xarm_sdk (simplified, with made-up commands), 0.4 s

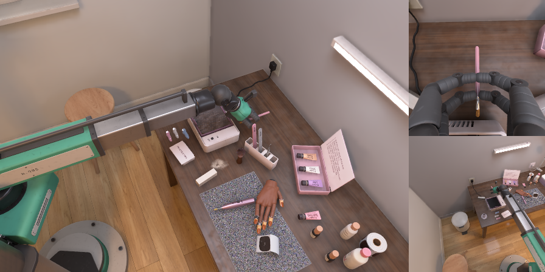R 465 -807 743, 29 -54 -79, -88 -47 0, 0, tips 18 -6 128, 18 5 128, -18 10 131, -18 -8 131. Camera -312 -657 1690, 58 3 -82, 6 -100 0
arm.set_servo_cartesian([465.3, -807.5, 743.4, 179.9, -37.8, -61.8])
arm.set_gripper_position(0)
arm.move_thumb(18.4, -5.8, 128.5)
arm.move_index(18.4, 4.7, 128.3)
arm.move_middle(-18.4, 10.0, 131.3)
arm.move_ring(-18.4, -8.2, 131.4)

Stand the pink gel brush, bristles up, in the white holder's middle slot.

arm.set_servo_cartesian([465.2, -807.3, 758.0, 179.9, -37.0, -61.8])
arm.move_thumb(18.4, -7.4, 129.5)
arm.move_index(18.4, 6.2, 128.9)
arm.move_middle(-18.4, 4.5, 128.8)
arm.move_ring(-18.4, -2.7, 128.9)
